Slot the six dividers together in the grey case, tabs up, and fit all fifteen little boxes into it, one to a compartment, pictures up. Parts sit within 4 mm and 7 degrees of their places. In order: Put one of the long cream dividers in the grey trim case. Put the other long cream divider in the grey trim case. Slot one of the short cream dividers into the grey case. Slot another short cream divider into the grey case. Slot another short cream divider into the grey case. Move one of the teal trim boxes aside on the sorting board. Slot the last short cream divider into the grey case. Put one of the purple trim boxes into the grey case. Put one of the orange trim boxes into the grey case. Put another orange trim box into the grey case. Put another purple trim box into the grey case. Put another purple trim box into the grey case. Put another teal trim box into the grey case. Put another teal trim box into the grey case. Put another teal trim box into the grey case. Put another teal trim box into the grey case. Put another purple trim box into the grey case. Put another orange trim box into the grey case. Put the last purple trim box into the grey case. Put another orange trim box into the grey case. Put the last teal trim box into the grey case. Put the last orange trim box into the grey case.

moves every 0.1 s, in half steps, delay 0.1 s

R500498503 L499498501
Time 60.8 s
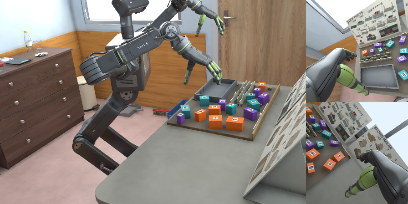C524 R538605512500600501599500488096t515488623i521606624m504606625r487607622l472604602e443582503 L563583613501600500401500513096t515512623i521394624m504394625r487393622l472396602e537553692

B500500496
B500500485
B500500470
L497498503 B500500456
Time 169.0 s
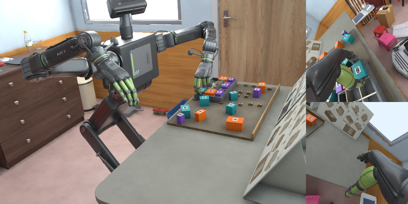C524 R466605489500600501580500440096t515488623i521606624m504606625r487607622l472604602e380582528 L550652606503600498552500585050t515486624i524421625m506421625r490457556l478458551e574598699

Lt500498500i500501500m500501500
Lt500501500i500499500m500499500
Lt500502500i500497500m500497500
Li500498500m500498500
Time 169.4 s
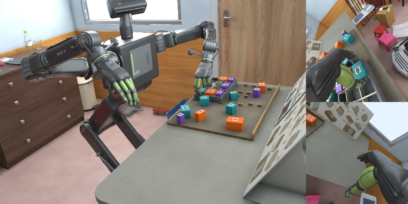C524 R466605489500600501580500440096t515488623i521606624m504606625r487607622l472604602e380582528 L550652606503600498552500586052t515487624i524420625m506420625r490457556l478458551e574598699

Li500498500
L500498500t500503500i500495500m500496500
L500482500e500488497
L498464496t500505500i500494500m500493500r500501501l500500501e500478497
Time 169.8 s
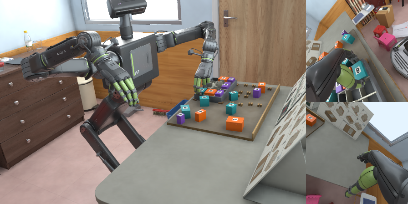C524 R466605489500600501580501440096t515488623i521606624m504606625r487607622l472604602e380582528 L550652606503600499552500585057t515489624i524417625m506417625r490457556l478458551e574598699

L488458478500492500500t500507500i500494500m500493500r500502503
L474460454500484500500m500495500r500503505l501502505
L456470421499472501500r500502506l500501503
L443484393500462503500l501502506
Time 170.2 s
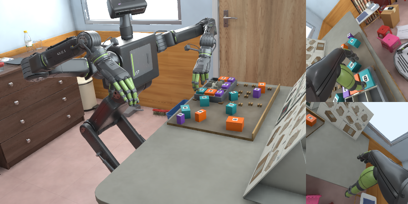C524 R466605489500600501580500440096t515488623i521606624m504606625r487607622l472604602e380582528 L546643598503600499544500590071t515496624i524410625m506410625r490459560l478460554e575592694

L434494382500460503500e507448354
L431498380499458501500r500500502l501501504
L436504389499460501500r500500502
L445512403499464501500r500500502
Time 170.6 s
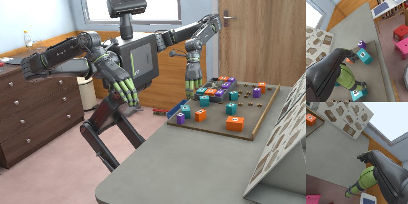C524 R466606488500600501580501440096t515488623i521606624m504606625r487607622l472604602e380582528 L532643573502600500515499599072t515497624i524410625m506410625r490460564l479461559e576582664

L462518435499476501500r500500502
L480520465499486501500e485508448
L494512489e492504476
Le497502492
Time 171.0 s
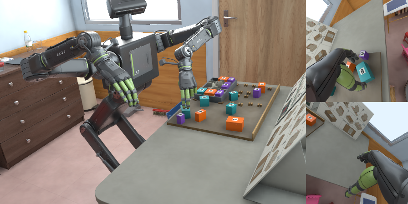C524 R466605488500600501580501440096t515488623i521606624m504606625r487607622l472604602e380582528 L525647560501600501499499600072t515497624i524410625m506410625r490460566l479461560e572582644

hold
hold
L499512501t500501500i500499500m500499500
L499526501499500499500t500498500i500501500m500502500
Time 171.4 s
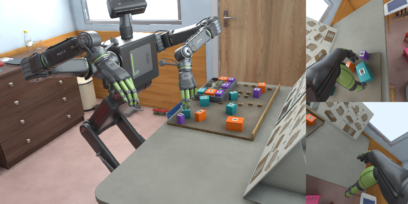C524 R466605489500600501580501440096t515488623i521606624m504606625r487607622l472604602e380582528 L525647560501600500499500600072t515497624i524410625m506410625r490460566l479461560e571582643

L500530503
L500526503t500493500i500507500m500506500
L500516503m500510500
Lt500494500i500507500m500505500
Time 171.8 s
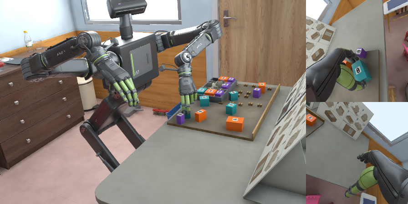C524 R466605489500600501580501440096t515488623i521606624m504606625r487607622l472604602e380582528 L525653560501600500499500600065t515493624i524414625m506413625r490460566l479461560e572586642

Lt500500501i500502500m500500501
Lt500495501i500502501m500501500
Lt501490500i500504501m500503500r500500497l500500498
L500496503t501489499i500504500m500504499l501500497
L500480503r500500497
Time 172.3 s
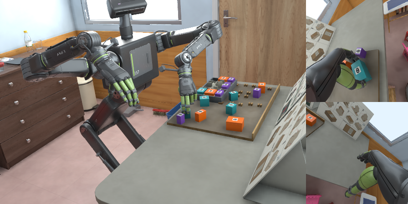C524 R466605489500600501580501440096t515488623i521606624m504606625r487607622l472604602e380582528 L525653560501600500499500600060t515491625i524416626m506416626r490460565l479461559e572587642

L502462504t500491499r500500497l501499497e496472507
L506442511500502500500t500492500i499505500r500500497e498458523
L514432526500506500500l500500498
L534442561500514500500r500500497l500500498
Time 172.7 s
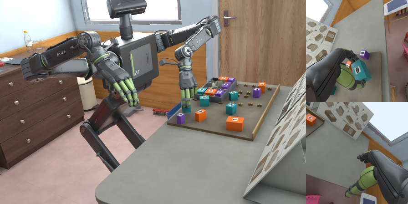C524 R466606488500600501580501440096t515488623i521606624m504606625r487607622l472604602e380582528 L526644561501600500500500600060t515491624i524416625m506416625r490460561l479460555e572582644

L554464595500522500500
L564482613500526500500r500499497l500499498
L569494620501528501500e511530651
L569500620501528501500e495538650
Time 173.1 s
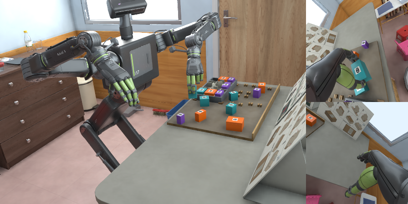C524 R466605489500600501580501440096t515488623i521606624m504606625r487607622l472604602e380582528 L538637582502600499517501599060t515491625i523416625m506416625r490460558l479460553e576581669

L567500619501528501500r500499499l500499498e482548644
L567500622503528500500e469548632
L569500620503528500500e458542622
L564502613501528501500r499499499e456538595
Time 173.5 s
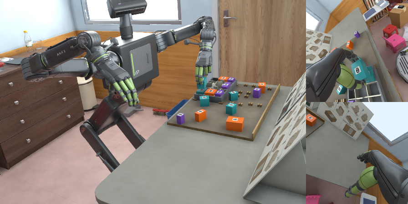C524 R466605489500600501580501440096t515488623i521606624m504606625r487607622l472604602e380582528 L552637607501600499537500593060t515491625i523416625m506416625r490459557l478459551e572591700

L557506601501524501500e458528575
L543508572503518500500
L527508544503512500500
L514506521
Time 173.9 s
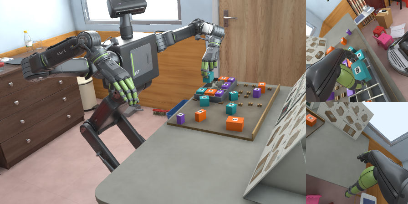C524 R466605489500600501580500440096t515488623i521606624m504606625r487607622l472604602e380582528 L563639626500600499551501586060t515491625i523416625m506416625r490458556l478459551e564597717

hold
hold
hold
L499508501
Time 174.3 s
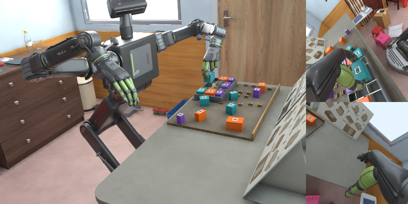C524 R466605489500600501580500440096t515488623i521606624m504606625r487607622l472604602e380582528 L564639628500600500552500585060t515491625i523416625m506416625r490458556l478459551e563598719

L499518501499502501500
L499528501
L501534501
L500538503
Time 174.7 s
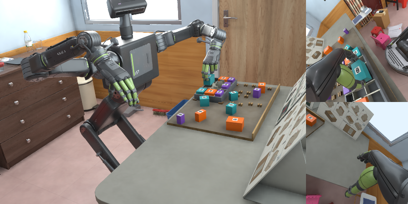C524 R466605489500600501580500440096t515488623i521606624m504606625r487607622l472604602e380582528 L563644628500600499553501585060t515491625i523416625m506416625r490458556l478459551e563599719

L499538501
L500530500
L500520500
hold
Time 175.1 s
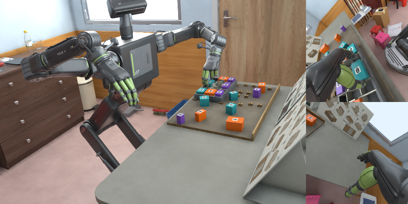C524 R466605489500600501580500440096t515488623i521606624m504606625r487607622l472604602e380582528 L563651628500600499553501585060t515491625i523416625m506416625r490458556l478459551e563600719

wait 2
Lt500496500i500502500m500502500
L501500501t499500500i500501500m500501500
Lt500502500i500498500m500498500
Li500498500m500498500
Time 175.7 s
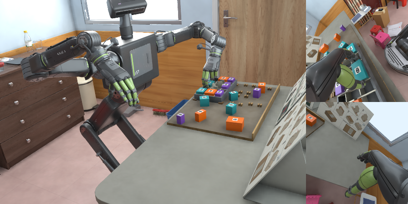C524 R466605489500600501580500440096t515488623i521606624m504606625r487607622l472604602e380582528 L563652628500600499553501585061t515492625i523416625m506415625r490458556l478459551e563601719

L500490503t500502500i500498500m500498500
L500476500t500503500i500496500m500496500
L501466490i500497500m500497500
L506460473500502500500r500501502l500501502
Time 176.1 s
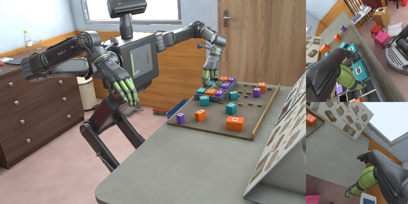C524 R466605489500600501580500440096t515488623i521606624m504606625r487607622l472604602e380582528 L563650628500600499553501585066t515494625i523413625m506413625r490458556l478459551e563600719

L512462443500504500500i500499500m500499500r500502506l500502505
L517476410500506500500e550474413
L519488387500508500500e553470389
L522496379500510500500r500500502l501501503
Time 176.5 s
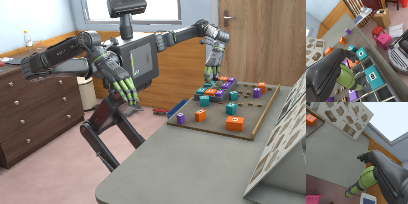C524 R466605489500600501580500440096t515488623i521606624m504606625r487607622l472604602e380582528 L566643616500600499555501583070t515496625i524411625m506411625r490460561l478461555e570596707

L522500379500510500500r500500502
L520500380499510499500l501501502
L520500380499508499500r500500502l501500502
L520500380499508499500r500500502e501502368
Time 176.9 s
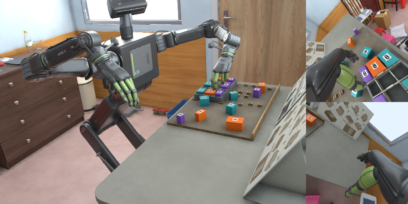C524 R466605489500600501580501440096t515488623i521606624m504606625r487607622l472604602e380582528 L571642589499600500562500579070t515496625i524410625m506410625r490460563l479462558e578594679

L519504387500508497500t500490500i500510500m500505500r500500502e490502372
L518508397499508499500l500499501e481510382
L515514422499506499500t500497500i500504500m500505500
L509518454499504499500t500497500i500503500m500505500
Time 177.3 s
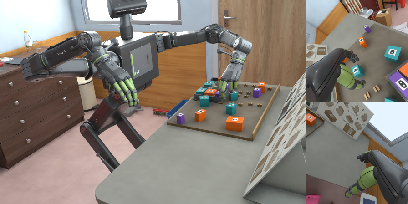C524 R466606488500600501580501440096t515488623i521606624m504606625r487607622l472604602e380582528 L575643563500600500566500575058t515489625i524418626m506414625r490460566l479461559e576595651

L506514481i500501500m500505500
L503506497i500503500m500501500l500500499
L500500503499500499500i500501500m500502500l501500500
Lt500497500i500503500m500503500
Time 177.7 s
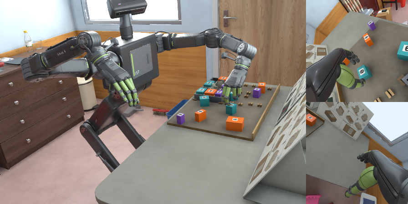C524 R466605489500600501580501440096t515488623i521606624m504606625r487607622l472604602e380582528 L576646556500600500568500574052t515487625i523420626m506419625r490460566l479461560e574597643

L500498503t500500499i501500500m500502500
Li500499500
Lt500501500
hold
L502496504
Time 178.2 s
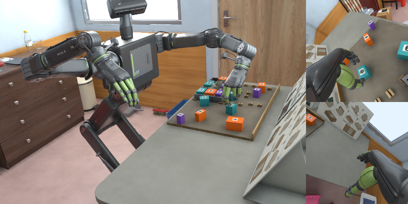C524 R466605488500600501580501440096t515488623i521606624m504606625r487607622l472604602e380582528 L576646556501600500568500574051t515486624i524420626m506421625r490460566l479461560e574597643

hold
hold
hold
L499510501
L499524501t500499500
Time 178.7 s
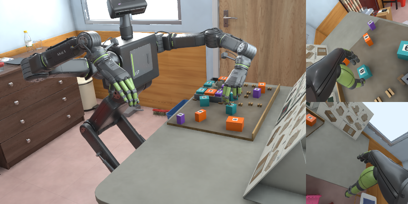C524 R466605489500600501580501440096t515488623i521606624m504606625r487607622l472604602e380582528 L577646556501600500568500574051t515486625i524420626m506420625r490460566l479461560e574597643

L499530504t501495500i500503500m500503500r500500499l500500499
L500526503t500495500i500505500m500505500r501500500l499500500
L500514503t500488500i500512500m500512500r500500501l500500501
Lt500499500i500503500m500502500r500500501l500500501
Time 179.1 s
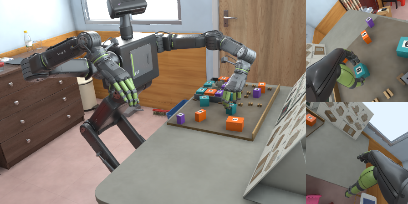C524 R466605489500600501580501440096t515488623i521606624m504606625r487607622l472604602e380582528 L577652556501600500568500574045t515483625i524422626m506423625r490460566l479461559e574601643

Lt500494499i500503499m500503499r500500499l501500499
L500496503t501491498i500502499m500503498r500500497l501500497
L500484503
L500466503i500504500m500504499r500500497l501500497
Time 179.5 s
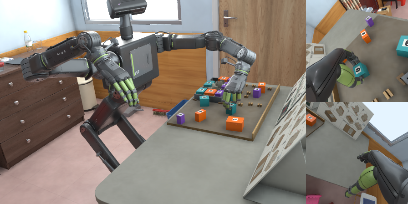C524 R466605489500600501580501440096t515488623i521606624m504606625r487607622l472604602e380582528 L576653556501600500568500574036t515478624i524427625m506427625r490460565l479461559e574601643

L498444509500504500500t500493499i499505499r500500497e499466499
L494430519500512500500r500500497l500500497
L485438546500528500500r500500497
L476462573500548500500
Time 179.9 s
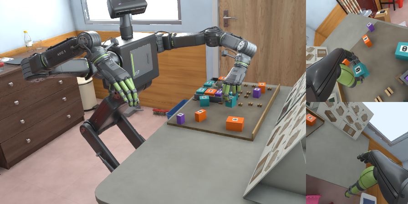C524 R466605488500600501580501440096t515488623i521606624m504606625r487607622l472604602e380582528 L576642558501600500571500571035t515478624i523428625m506428625r490460561l479461555e574595644

L469480599500564500500i500503500r500499497l500499498
L464492616501574501500e512498555
L463498623501580501500e511498553
L460498623501582501500i500504499r499499498l500499498e509504552
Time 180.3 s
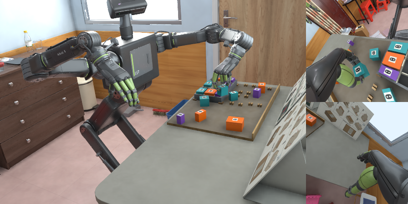C524 R466605489500600501580501440096t515488623i521606624m504606625r487607622l472604602e380583528 L570637578501600500594499533035t515478624i524428625m506428625r491460558l479460553e577594654

L460498621501580501500e507502555
L464500616501574501500
L469502599501564501500r500498499l500499499
L476504579501552501500
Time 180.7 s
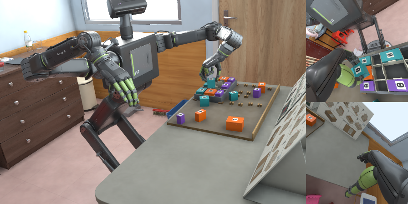C524 R466605489500600501580501440096t515488623i521606624m504606625r487607622l472604602e380583528 L561637603501600499597499475035t515478624i524428625m506428625r490459556l478459551e579594667

L484508553501536501500
L490510532501520501500
L494506516501510501500
hold
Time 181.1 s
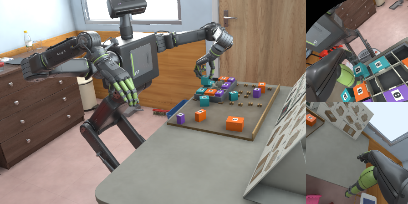C524 R466605489500600501580501440096t515488623i521606624m504606625r487607622l472604602e380583528 L557639616501600499586499449035t515478624i524428625m507428625r490457556l478458551e579596672

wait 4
L500500503
hold
L500500503
hold
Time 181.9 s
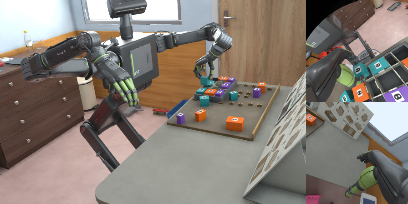C524 R466605489500600501580501440096t515488623i521606624m504606625r487607622l472604602e380583528 L557639616500600500585500448035t515478624i524428625m507428625r490457556l478458551e579596672

hold
L499508501498498496500
L497516503498498493500
L497526503e500502503
L500534503
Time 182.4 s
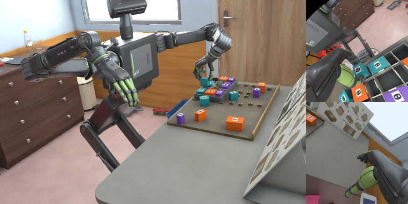C524 R466605489500600501580501440096t515488623i521606624m504606625r487607622l472604602e380583528 L557641616503600499586497448035t515478624i524428625m507428625r490457556l478458551e579597673

L500538503499500499500
L500538503t501492498
L500528503
L500520503
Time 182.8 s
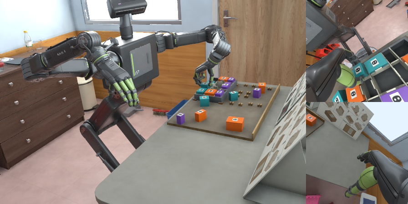C524 R466605489500600501580501440096t515488623i521606624m504606625r487607622l472604602e380583528 L557649616504600499586496448035t515478624i524428625m507428625r490457556l478458550e579600673

hold
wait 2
Lt501496500i500502500m500502500
Lt500501500i500501500m500501500
L500492503t500502500i500498500m500498500
